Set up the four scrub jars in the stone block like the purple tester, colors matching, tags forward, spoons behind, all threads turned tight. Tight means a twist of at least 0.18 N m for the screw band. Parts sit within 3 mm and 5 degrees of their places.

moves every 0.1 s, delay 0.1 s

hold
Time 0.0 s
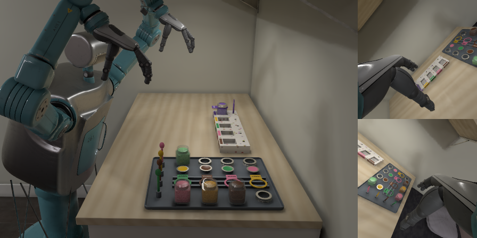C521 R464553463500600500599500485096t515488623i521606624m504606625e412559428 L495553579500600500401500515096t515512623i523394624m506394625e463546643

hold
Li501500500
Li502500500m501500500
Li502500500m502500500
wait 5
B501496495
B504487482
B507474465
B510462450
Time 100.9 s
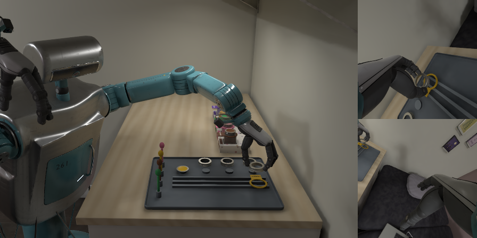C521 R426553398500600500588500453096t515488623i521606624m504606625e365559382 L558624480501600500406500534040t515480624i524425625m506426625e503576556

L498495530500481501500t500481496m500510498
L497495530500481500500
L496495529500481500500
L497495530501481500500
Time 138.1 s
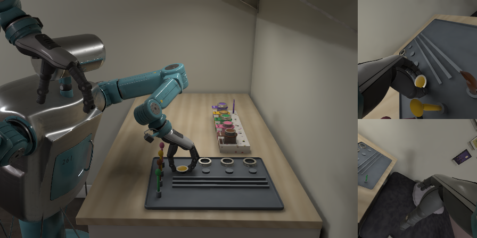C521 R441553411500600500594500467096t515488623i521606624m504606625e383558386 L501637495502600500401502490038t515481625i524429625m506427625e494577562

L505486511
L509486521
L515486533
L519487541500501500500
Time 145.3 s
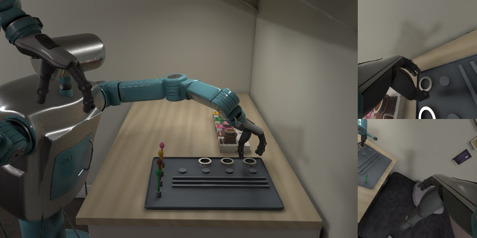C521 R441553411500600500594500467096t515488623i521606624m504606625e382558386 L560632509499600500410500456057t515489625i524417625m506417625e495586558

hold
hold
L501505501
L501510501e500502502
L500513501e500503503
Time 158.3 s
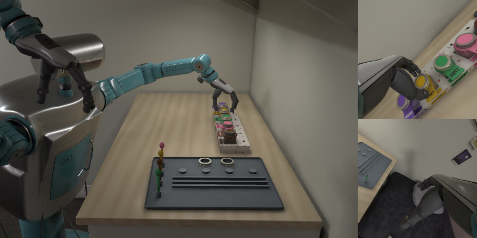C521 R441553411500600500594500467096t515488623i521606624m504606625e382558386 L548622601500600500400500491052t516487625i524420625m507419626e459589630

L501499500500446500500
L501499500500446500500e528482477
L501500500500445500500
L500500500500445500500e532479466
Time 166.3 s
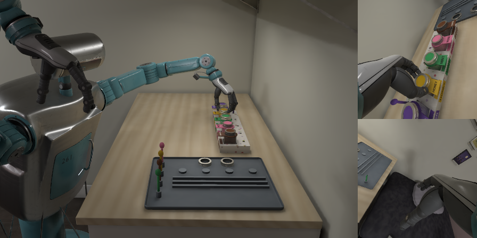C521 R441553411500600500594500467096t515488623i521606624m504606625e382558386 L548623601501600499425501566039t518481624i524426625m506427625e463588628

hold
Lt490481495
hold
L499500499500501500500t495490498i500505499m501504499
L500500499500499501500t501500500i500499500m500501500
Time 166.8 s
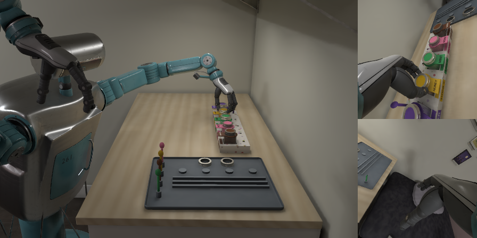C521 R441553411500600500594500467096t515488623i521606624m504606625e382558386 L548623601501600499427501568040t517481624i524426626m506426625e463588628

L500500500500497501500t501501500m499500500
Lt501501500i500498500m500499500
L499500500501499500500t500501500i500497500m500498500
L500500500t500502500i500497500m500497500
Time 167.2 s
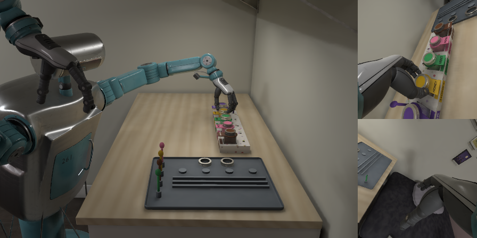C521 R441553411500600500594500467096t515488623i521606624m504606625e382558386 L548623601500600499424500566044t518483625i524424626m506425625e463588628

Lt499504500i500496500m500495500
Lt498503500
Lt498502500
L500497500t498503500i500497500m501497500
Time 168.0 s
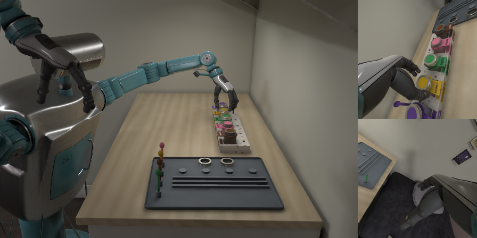C521 R441553411500600500594500467096t515488623i521606624m504606625e382558386 L547618600500600500424500565056t516489625i524418626m507418625e463587627

L489486464500490500500
L486492456500486500500
L486496452499484500500
L485500451499483500500e505495496
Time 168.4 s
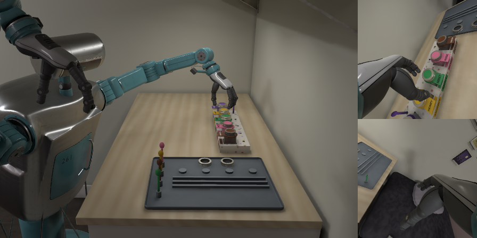C521 R441553411500600500594500467096t515488623i521606624m504606625e382558386 L543613584500600501414500552057t516489625i524418626m507417625e462587628

L485503450499483500500e509491493
Re499499501 L485503450499483500500e513487488
L485504451499482500500
L485504451500482500500
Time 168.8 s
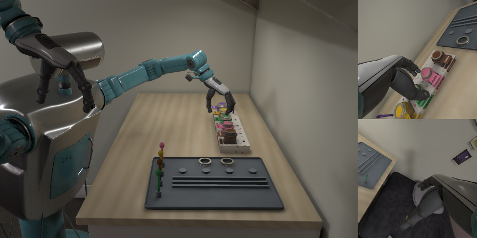C521 R441553411500600500594500467096t515488623i521606624m504606625e382558386 L537614563500600500404500529057t516489625i524418626m507417625e468582623

L484504450499482500500
L484504450499482501500
L486505451499482501500e526480460
L486506451500483500500e525479454
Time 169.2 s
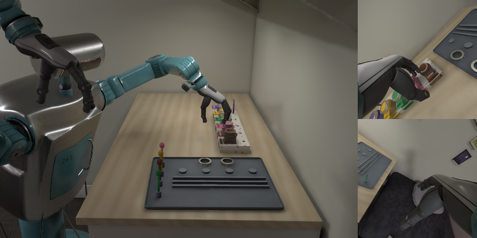C521 R441553411500600500594500467096t515488623i521606624m504606625e382558386 L530616542500600500400500503057t516489625i524418626m507417625e479574608

L485507451500483500500e524483448
L485510452499482500500e521486444
L486515453499482500500
L488519459500485500500
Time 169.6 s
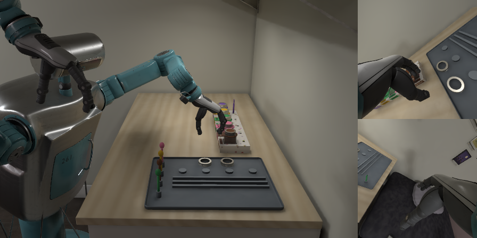C521 R441553411500600500594500467096t515488623i521606624m504606625e382558386 L525619522500600500403500478057t516489625i524418626m507417625e488568586

L490524468500489500500
L493525479499493500500
L497521490
L499514497
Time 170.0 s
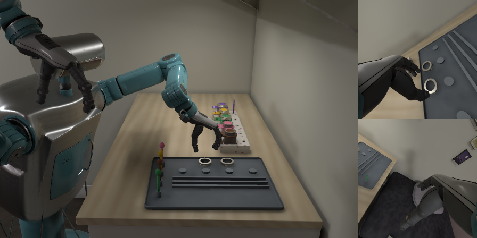C521 R441553411500600500594500467096t515488623i521606624m504606625e382558386 L521629509500600500407500464057t516489625i524418626m507417625e492572573

L500509499500500500500
hold
L500501500
hold
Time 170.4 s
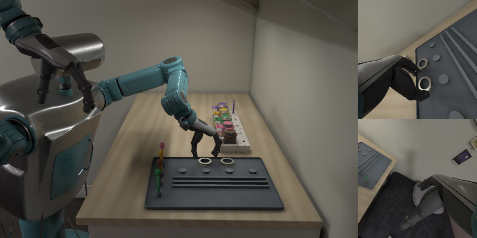C521 R441553411500600500594500467096t515488623i521606624m504606625e382558386 L521632509500600500407500464057t516489625i524418626m507417625e493573572

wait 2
L500505500e500500499
L500510501e500500499
L500513501e501503499
L500512500t500497500i500503500m500503500e502507499
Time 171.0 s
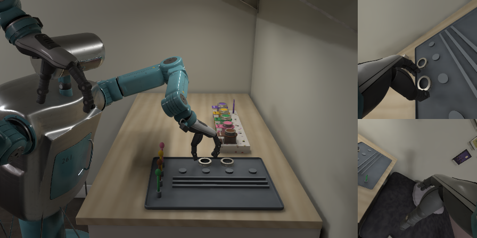C521 R441553411500600500594500467096t515488623i521606624m504606625e382558386 L521635509500600500407500464057t516489625i524418626m507417625e493573572

L500509500t500492500i500508500m500509500e502507499
L500505500t500488500i500512500m500512500e501503499
Lt500497500i500501500m500501500
Lt500491498i499503499m500503498
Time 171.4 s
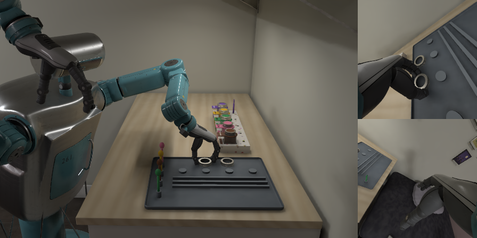C521 R441553411500600500594500467096t515488623i521606624m504606625e382558386 L521638509500600500407500464042t516483625i524425626m507426626e493575572

Lt501484497i499506499m500506498
Lt501481496i499510498m499509497
hold
Lt501481496i499511498m500510498
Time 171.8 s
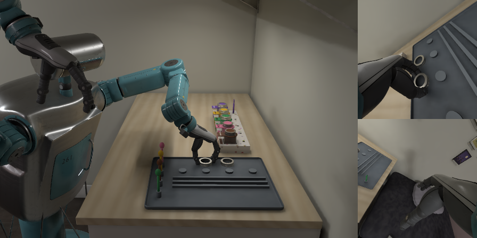C521 R441553411500600500594500467096t515488623i521606624m504606625e382558386 L521638509500600500407500464040t516480624i524425625m506425625e493575572

hold
hold
L500493500
L501486500500498500500
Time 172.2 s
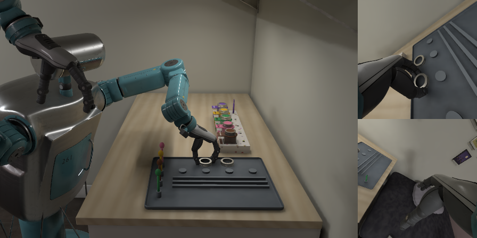C521 R441553411500600500594500467096t515488623i521606624m504606625e382558386 L521638509500600500407500464040t515480624i524425625m507426625e493575572

L501480502500492500500
L502479504500486500500
L503482506500483500500e497489490
L503485507500481500500e496487489
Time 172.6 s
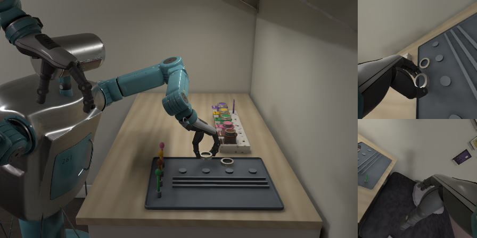C521 R441553411500600500594500467096t515488623i521606624m504606625e382558386 L522630510500600499413500451040t515480624i524425625m507426625e492571570

L504488508500481501500e494482488
L505489509500481500500e493480489
L505490510501481500500e492482489
L505489511501481500500e493485490
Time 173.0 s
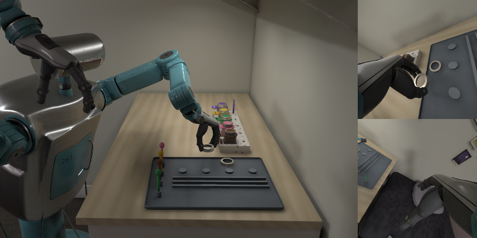C521 R441553411500600500594500467096t515488623i521606624m504606625e381557386 L523625514500600500430500429040t515480624i524425625m507426625e489563565

L506491512500481500500e495490494
L508491513500481500500
L508491516500481500500
L508493517500481500500e498497500
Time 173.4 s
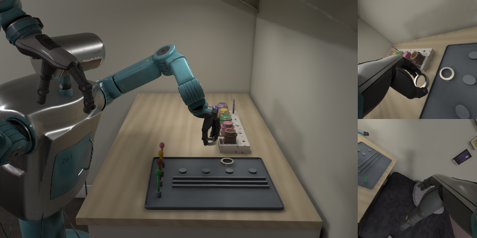C521 R441553411500600500594500467096t515488623i521606624m504606625e381558386 L526621519500600500452500412040t515480624i524425625m507426625e488561564

L510494519500481500500e496493499
L511492521500482500500e497494500
L512492524500482500500
L514494528500481500500
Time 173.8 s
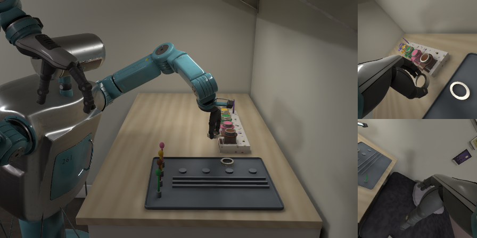C521 R441553411500600500594500467096t515488623i521606624m504606625e382558386 L530618528500600499478499402040t515480624i524425625m507426625e487559564

L518496535501481500500
L521495540501483500500
L523495545500487500500
L524497546500491500500e500504517
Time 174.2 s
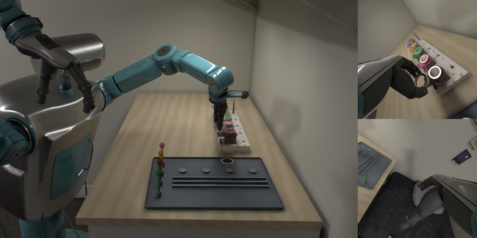C521 R441553411500600500594500467096t515488623i521606624m504606625e382558386 L538615543500600500504500400040t515480624i524425625m507426625e489562570

L521500541
L517502533
L511506521
L506509511
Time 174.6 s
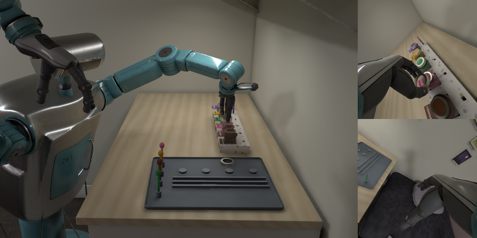C521 R441553411500600500594500467096t515488623i521606624m504606625e382558386 L546616559500600500510500400040t515480624i524425625m507426625e489564575

L502508504
L501506501500499499500
hold
L500501499500500500500
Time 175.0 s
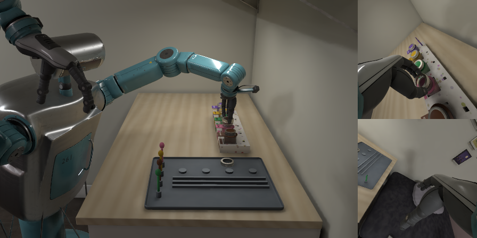C521 R441553411500600500594500467096t515488623i521606624m504606625e382558386 L547619561500600500510500401040t515480624i524425625m507426625e489566576

hold
hold
hold
L500503500
L500507499
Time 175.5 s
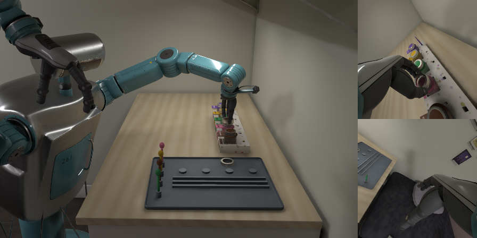C521 R441553411500600500594500467096t515488623i521606624m504606625e382558386 L547619561500600500510500401040t515480624i524425625m507426625e489566576

L500508500
L500506500
hold
hold
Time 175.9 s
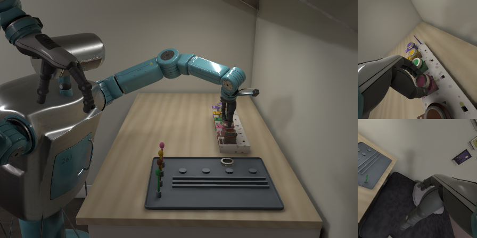C521 R441553411500600500594500467096t515488623i521606624m504606625e382558386 L547621561500600500510500401040t515480624i524426625m507426625e490567576

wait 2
L500501500500512500500
L500501500500526500500
L500501500500539500500
L500501500500548500500
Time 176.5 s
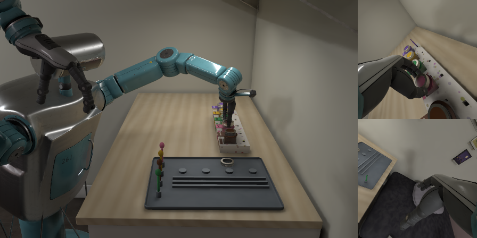C521 R441553411500600500594500467096t515488623i521606624m504606625e382558386 L547622561500600500485500401040t516480624i524426625m507426625e487565584

L500501500499553500500e485512553
L500501500499554500500
L500501500500553500500
L500501499500553500500
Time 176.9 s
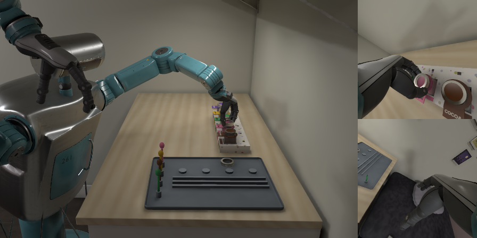C521 R441553411500600500594500467096t515488623i521606624m504606625e382558386 L547622561500600500421500439040t515480624i524425625m507426625e480570605

L500501499500554500500
L500501500500554500500
L500501500500552500500e484517523
L500502501500550501500
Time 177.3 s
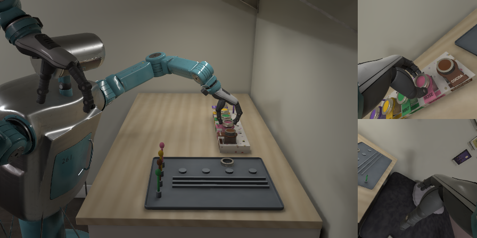C521 R441553411500600500594500467096t515488623i521606624m504606625e382558386 L547622561500600500401500512040t515480624i524426625m507426625e472578618

L500501500500548501500
L500501500500547500500
L500501500500549500500
L500501500500552500500
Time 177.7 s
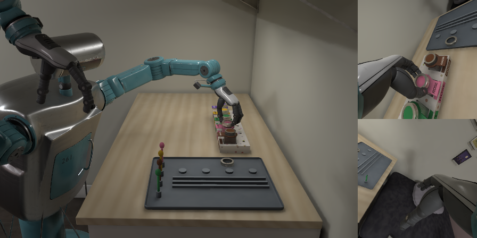C521 R441553411500600500594500467096t515488623i521606624m504606625e382558386 L547622561500600500431500573040t515480624i524426625m507426625e473582618

L500501499500554500500t503480495m499509497
L499501499500555500500
L499501499500549500500t501490498i499505499m500505499
L499501499500540500500t499500500i500501500m501500500
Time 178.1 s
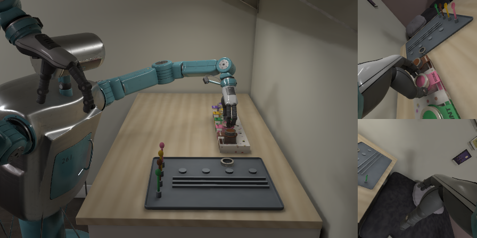C521 R441553411500600500594500467096t515488623i521606624m504606625e382558386 L547622561500600500501500600040t516481624i524426625m506426625e486583602

L499501499500527500500t499501500i500499500m501498500
Lt499501500i500498500m500498500
L500500500501503499500t499500500i500497500m500497500
Lt500501500i500496500m500497500
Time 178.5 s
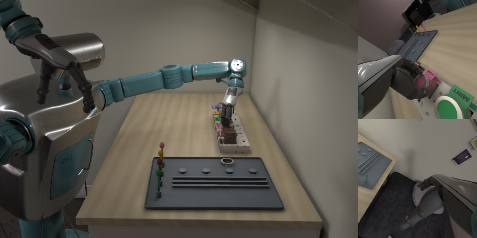C521 R441553411500600500594500467096t515488623i521606624m504606625e382558386 L547622561500600499532501595045t516484624i524424625m506425625e490584593

Lt500503500i500496500m500496500
Lt499504500
hold
L500500501500494500500t500501500m500499500
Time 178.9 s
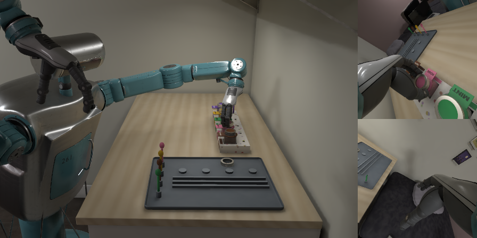C521 R441553411500600500594500467096t515488623i521606624m504606625e382558386 L547622561500600500533500595052t515487624i524420625m506421625e490584593

L500500501500482500500e489497526
L500500501500468500500t500499500
L500500501500456500500
L500500500500449500500
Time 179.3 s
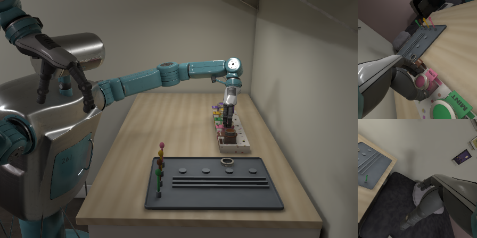C521 R441553411500600500594500467096t515488623i521606624m504606625e382558386 L547622561500600501500499600052t515487624i524420625m506420625e482583608

L500499500499447500500e471498537
L500499499499448500500
L500500499499450500500
L500500499499451499500e491494509
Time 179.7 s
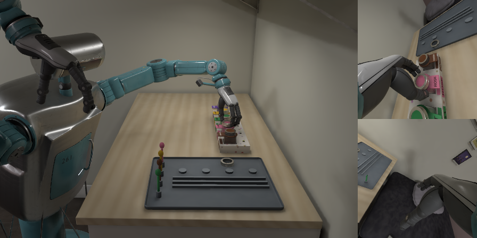C521 R441553411500600500594500467096t515488623i521606624m504606625e382558386 L547622561499600501432499573052t515487624i524420625m506420625e472582619

L500499500499451499500
L500499500499450500500e504488492
L501500500499448500500
L501499500500447500500e517481474
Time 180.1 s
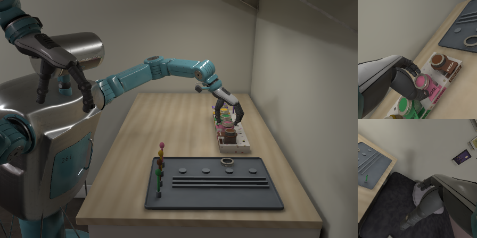C521 R441553411500600500594500467096t515488623i521606624m504606625e382558386 L547622561499600500401499510052t515487624i524420625m506420625e474578616

L500499500500446500500
L501499500500446500500
L501500500500446500500e523487456
L500500500500445500500
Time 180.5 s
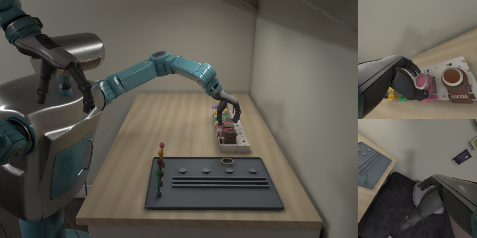C521 R441553411500600500594500467096t515488623i521606624m504606625e382558386 L547622561500600499422500438052t515487624i524420625m506420625e483571601

L500500499500445501500
L500501499500448501500t500497500i500503500m500502500e518500452
L500501499500456500500t500491500i500508500m500508500e512497458
L500499500501467500500t500498500i500501500m500501500
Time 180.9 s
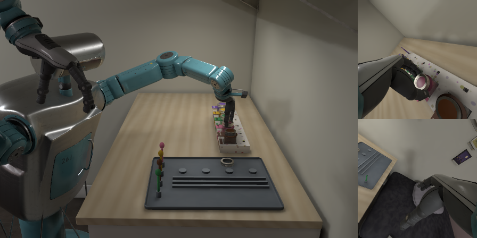C521 R441553411500600500594500467096t515488623i521606624m504606625e382558386 L547622561500600499487499401050t515486624i524421625m506421625e490570582

L500499500500482500500t500492499i500503500m500503500
L500500500500494500500t501486497i499505499m500505498
Lt502480496i499510499m500510498
L500500500500503500500
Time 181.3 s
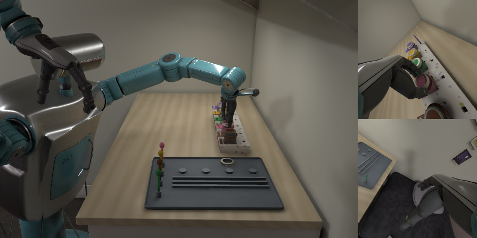C521 R441553411500600500594500467096t515488623i521606624m504606625e382558386 L547622561500600500511500401041t515480624i524424625m507424625e491571578

L500500500500512500500t501482496i499511498m499510498
L500500500500524500500e493490519
L500500501500538500500m500509498
L500500501500549500500t501481496
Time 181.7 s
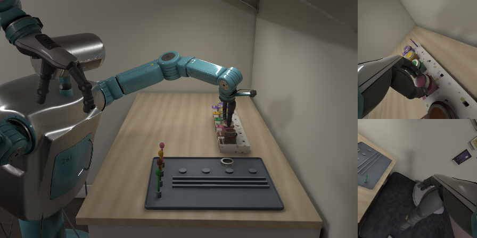C521 R441553411500600500594500467096t515488623i521606624m504606625e382558386 L547622561500600500486500401039t515480624i524425625m506426625e488568586

L500500500500553500500
L500500500500554500500
L500500500499554500500
L500500500499554500500
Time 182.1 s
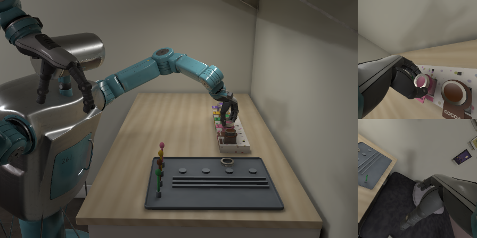C521 R441553411500600500594500467096t515488623i521606624m504606625e382558386 L547622561500600500421500438040t516480624i524425625m506426625e480571605

L500500500499554500500e477517538
L500500500500554500500
L500500500500552499500
L500501501500550500500
